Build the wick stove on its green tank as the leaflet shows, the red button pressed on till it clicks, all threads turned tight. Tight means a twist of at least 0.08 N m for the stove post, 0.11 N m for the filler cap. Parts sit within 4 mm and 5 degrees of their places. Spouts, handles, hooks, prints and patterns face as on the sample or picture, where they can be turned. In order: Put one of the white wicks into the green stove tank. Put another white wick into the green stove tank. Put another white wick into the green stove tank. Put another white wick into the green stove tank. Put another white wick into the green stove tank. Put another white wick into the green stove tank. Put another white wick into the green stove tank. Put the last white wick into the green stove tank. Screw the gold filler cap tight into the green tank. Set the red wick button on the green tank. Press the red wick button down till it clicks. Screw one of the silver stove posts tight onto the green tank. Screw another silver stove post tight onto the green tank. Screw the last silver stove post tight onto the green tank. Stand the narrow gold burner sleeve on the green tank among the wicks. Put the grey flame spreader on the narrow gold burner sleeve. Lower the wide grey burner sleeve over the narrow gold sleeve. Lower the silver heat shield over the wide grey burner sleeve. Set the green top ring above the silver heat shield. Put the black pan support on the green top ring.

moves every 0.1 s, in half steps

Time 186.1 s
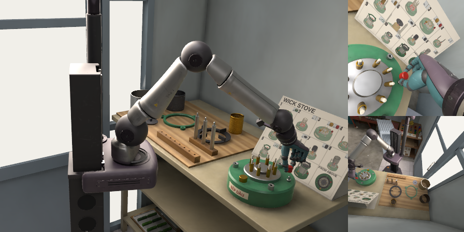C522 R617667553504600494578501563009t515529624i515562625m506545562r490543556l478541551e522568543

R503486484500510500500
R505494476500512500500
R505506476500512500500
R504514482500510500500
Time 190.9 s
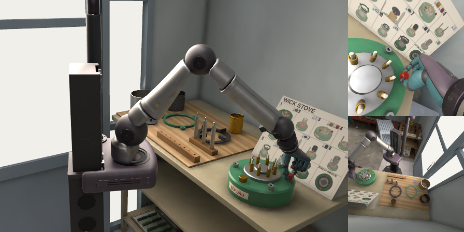C522 R617673549498600495583504555008t515530624i516562625m506545563r490543556l478541551e525570543

hold
hold
R496514499t503520494i503480493m500500499
R496512499t501507498i501493498m500500499
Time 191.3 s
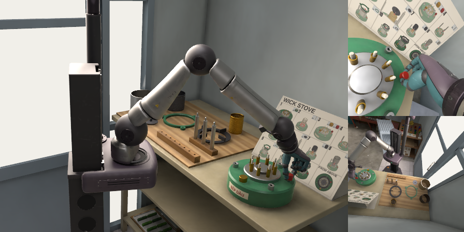C522 R617673549498600495583504555008t515530624i516562625m506545563r490543556l478541551e525570543

Rt500499500i500501500m500500501
R496508499t500497500i500503500m500500501
R498496500t500496500i500505500
R498474500t500491500i500510499m500500502r500498503l500500503
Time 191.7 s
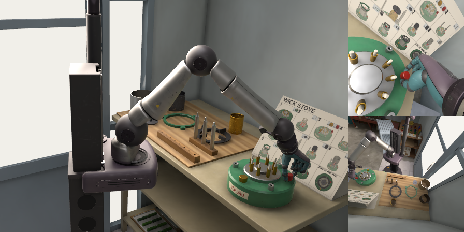C522 R617674549498600495583505555012t515527624i515564626m506545564r490543556l478541551e525571543

R498452500m500499507r500498506l500499503
R498442500t500496500i500505500m500500506r500499505l501498506
R498448500m500500506r500499503l500499504
R498462500m500500505r500500502l500500503
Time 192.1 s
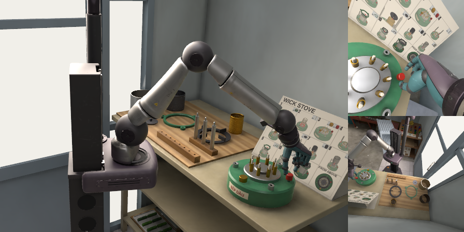C522 R617666549498600495583505555023t515520624i515573625m506544570r490541562l479540556e522568544

Ri500499500r500500502l500500502
Rm500500502r500500502
Rm500500501r500500502
Rr500500502l500500501
R498500500r500500502
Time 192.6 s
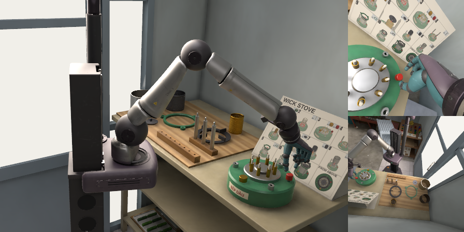C522 R617663549498600495583505555023t515521624i515573625m506544574r490541565l478540559e521567545

hold
Rt504503501i500504500m500500501
Rt529517498i500520500m499502517r500499507l500500501
Rt548537486i501547490m498527545r498506532l500500517
Rt548555468i508559478m497578545r494547553l493521541
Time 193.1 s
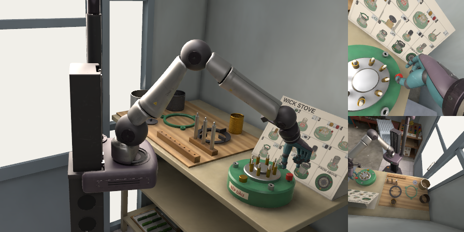C522 R617663549498600495583505555020t542535623i515594625m505546594r491539576l478539563e521567545

Rt521563456i509546476m499600516r489591534l483565537
Rt494552460i509525481m500584483r492596500l479578512
Rt487529477i505510490r500558483l486560489
Rt492508495i501500500m501512489r502515491l496524486
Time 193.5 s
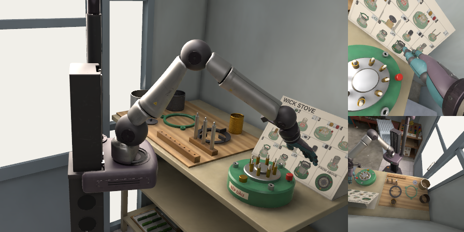C522 R617663549498600495583505555030t565598577i525639601m504646609r480632609l460606599e521567545

Rt498493507i495478518m500482512r502493505l500504496
Rt494478513i491445529m499428519r503454517l503479512
Rt482465512i492420522m501399487r506414495l511442510
Rt470456502i497428507m502417457r507415460l517425480
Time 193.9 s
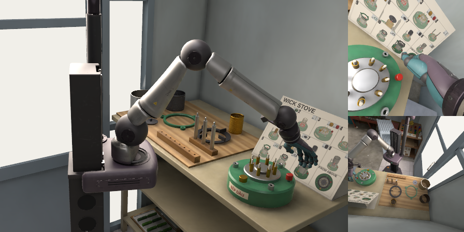C522 R617663549498600495583505555000t552583588i517592627m503583622r484591620l463595603e521567545

Rt472464495i500457497m503461454r506448450l515443461
Rt479475493i501484497l510477461
Rt491490496i500496499
Rt495497496m500500497r500500494l501500493
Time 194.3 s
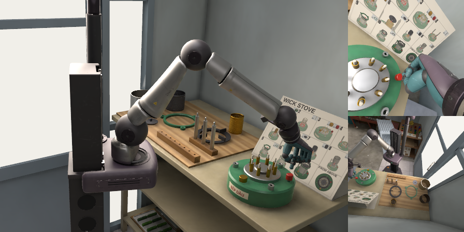C522 R617663549498600495583505555000t524546582i517550625m506544576r490539571l478538562e521567545

R498504498509498496500t498498498m500500498
R497512493525500487500i500498500r500501497l500501499
R498516489537500477500i500499500
R496518487544502472500
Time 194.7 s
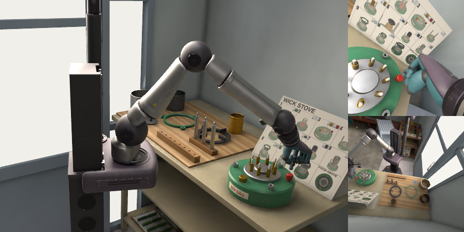C522 R617665549503600504583495556000t522544580i517548625m506544574r490540566l478539560e521568539

R498512489537502477500
R497508493524502484500
R498504498
hold
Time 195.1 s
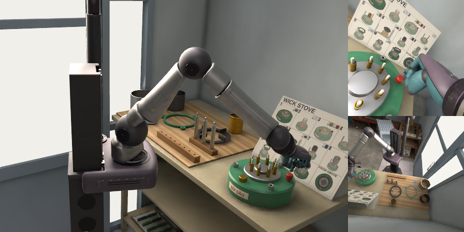C522 R617666548513597520582478553000t522544580i517548625m506544574r490540566l478539560e520570528

hold
hold
R496510499
R495518497
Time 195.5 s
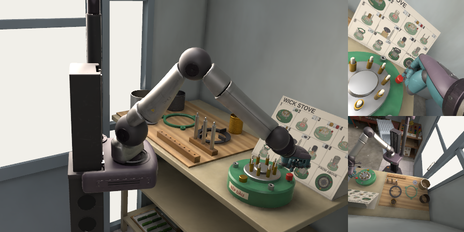C522 R617666548514597520582477553000t522544580i517548625m506544574r490540566l478539560e520570527

R495524497
R495526497
R496524499
R496530499
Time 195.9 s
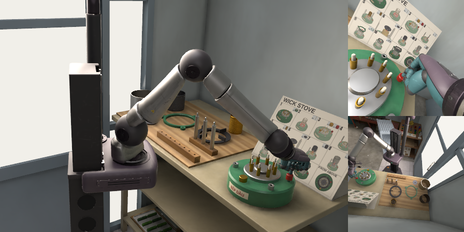C522 R617668548514597521582477553000t522544580i517548625m506544574r490540566l478539560e521571526

R496534499
R496536499
R496538499
Ri500499500
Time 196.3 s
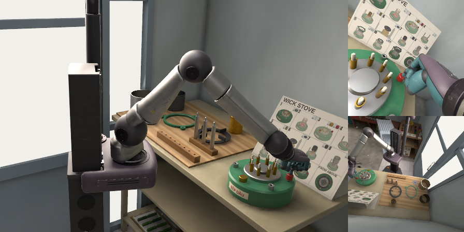C522 R617669548515597521581476553000t522544580i517549625m506544574r490540566l478539560e521572525

Ri500498500
hold
hold
R496542499i500497499
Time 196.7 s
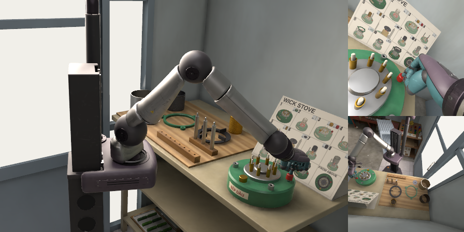C522 R617669548516596521581475552000t522544580i517548625m506544574r490540566l478539560e521572525

R494544499i500498499
R494546499i500497499
hold
Ri500499500
Ri501497499
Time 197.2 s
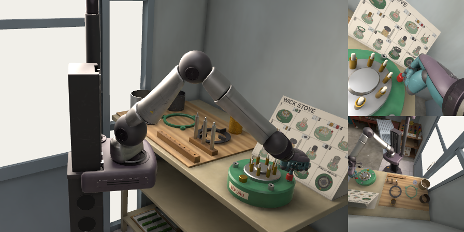C522 R617669548516596521581475552000t522544580i517548625m506544574r490540566l478539560e521572524

Ri500498499
hold
R496548499i500497499
R496554499i501496499
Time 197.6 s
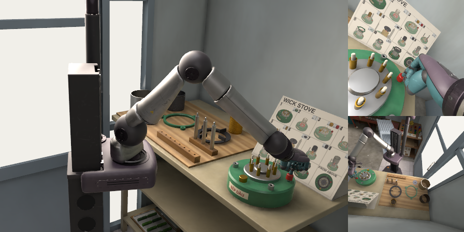C522 R617669548516596522581475552000t522544580i517548625m506544574r490540566l478539560e521572524

R496556499
R496556499
R494556499497500505500i500498499
Ri500499500
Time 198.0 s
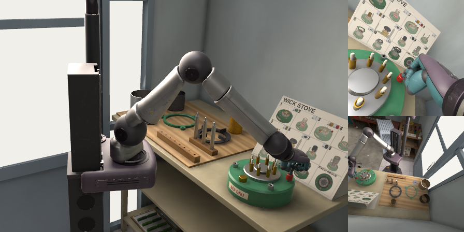C522 R617669548517596522581474552000t522544580i517547624m506544574r490540566l478539560e521572524

R494556499
hold
R496554497
R496544497
R496530497
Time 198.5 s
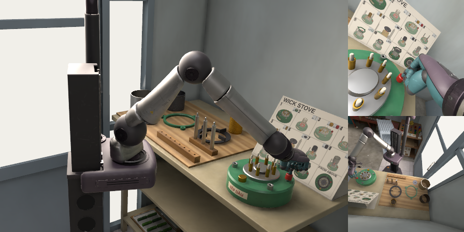C522 R617669548516596522581474552000t522544580i518546624m506544574r490540566l478539560e521572524

R496510497i499501500
R496490497
R498482498
R498478498i499500500
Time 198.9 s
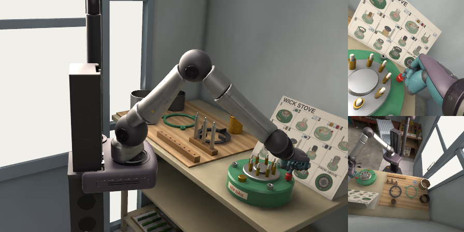C522 R617668548514597521582477553000t522544580i517547624m506544574r490540566l478539560e520571526

Ri500499500
Ri500499500
Ri500501500
Ri500501500
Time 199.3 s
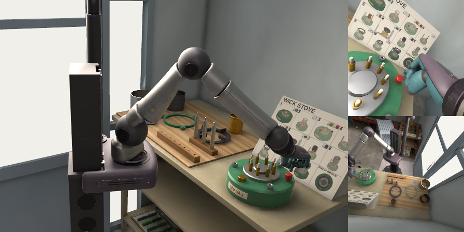C522 R617666547514597520582477553000t522544580i517547624m506544574r490540566l478539560e519570527

hold
hold
R496510499i500502501e503502505
R496518499
R496526499
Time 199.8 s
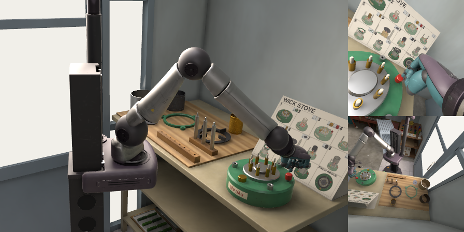C522 R617666547514597520582477553000t522544580i518547624m506544574r490540566l478539560e519570527

R496528499
R496528499
R496528499
R496534499i499501500
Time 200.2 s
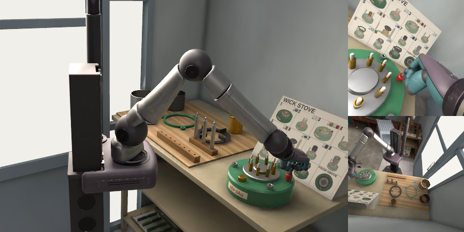C522 R617669547514597521582477553000t522544580i518548625m506544574r490540566l478539560e520571526

R496536499
hold
hold
hold
R496542497i500501500
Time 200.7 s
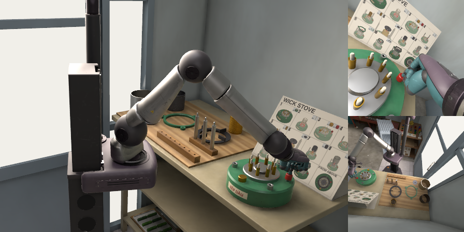C522 R617669548516596521581475553000t522544580i517547624m506544574r490540566l478539560e521572525

R496548499
R496548499497500504500
Ri499501500
hold
R495548497
hold
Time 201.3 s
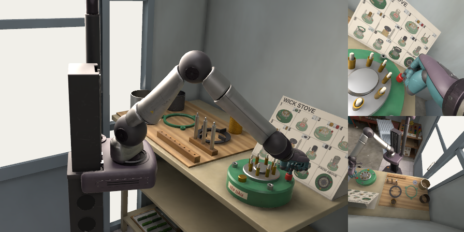C522 R617669548516596521581475552000t522544580i517546624m506544574r490540566l478539560e521572525

hold
R495552497
R495556497
hold
Ri499502500
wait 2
R495544497
R495530497i499503500
R495510497
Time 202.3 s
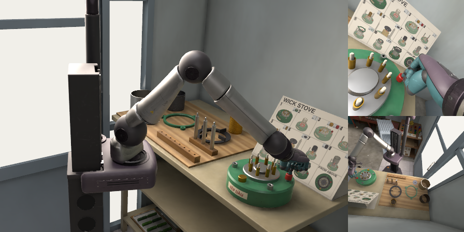C522 R617669548516596521581475553000t521544580i517547624m506544574r490540566l478539560e521572525

R496490497i499503500
R496480497i499504501
R498476500
Ri499503501
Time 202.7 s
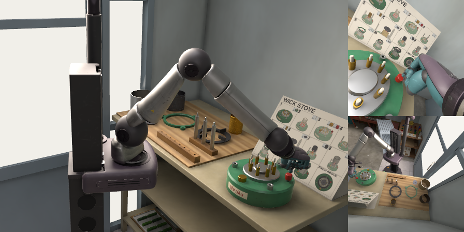C522 R617666547514597520582477553000t522544580i517547624m506544574r490540566l478539560e519570527

Ri500501500
Ri500502501
R498500500i500501500
hold
hold
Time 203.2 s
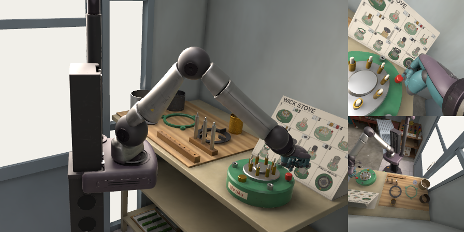C522 R617665547514597520582477553000t522544580i518546624m506544574r490540566l478539560e519570527

R496510497
R497518495i500502501
R495526495
R496528497
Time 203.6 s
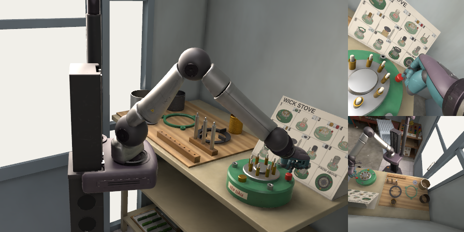C522 R616667547514597520582477553000t522544580i518546624m506544574r490540566l478539560e519570527

R496530499i499501500
R496528499
R496534499
R496536497
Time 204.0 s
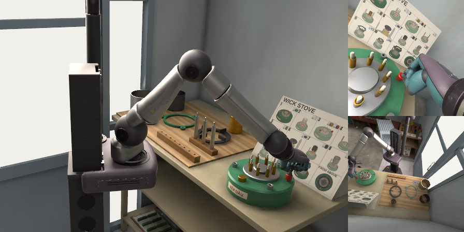C522 R616669547515597520582476553000t522544580i517547624m506544574r490540566l478539560e520571525

hold
hold
hold
R496518497
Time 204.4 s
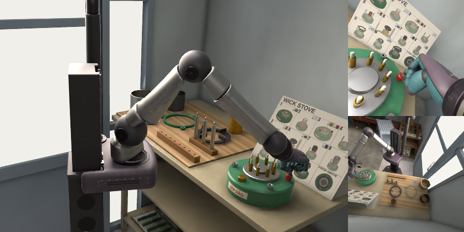C522 R616669547515597521581475553000t522544580i517546624m506544574r490540566l478539560e520572525

R496498497
R496468497
R496440497
R498430500i499503501
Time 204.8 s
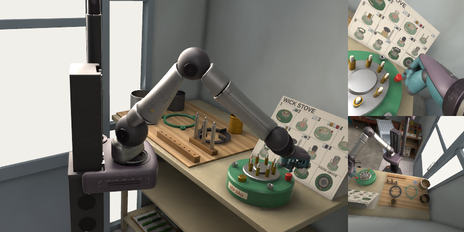C522 R616664547514597520582477553000t522544580i518546624m506544574r490540566l478539560e519570527

R496444499i500502501
R498468500
hold
R498496502
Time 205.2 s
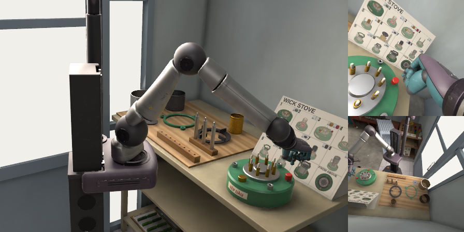C522 R616658547514597520582477553000t522544580i518548625m506544574r490540566l478539560e516567529

hold
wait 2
Rt499500502i499503501
Rt499499515i498517504
Rt497483537i497538504
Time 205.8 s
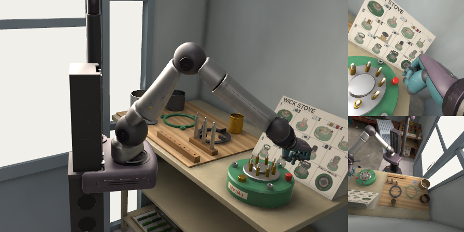C522 R616658547514597520582477553000t521544589i516557627m506544574r490540566l478539560e516567529

Rt495455541i498548499l501500500
Rt495449527i500536497
Rt497461509i501524495
Rt499480499
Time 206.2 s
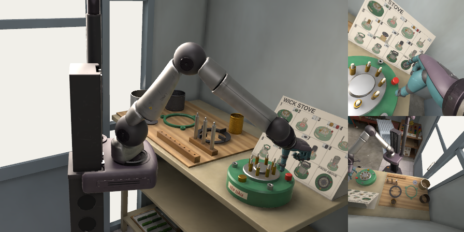C522 R616658547514597520582477553065t515493624i515602625m506544574r490540566l478539560e516567529

hold
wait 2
Rt500499500
hold
hold
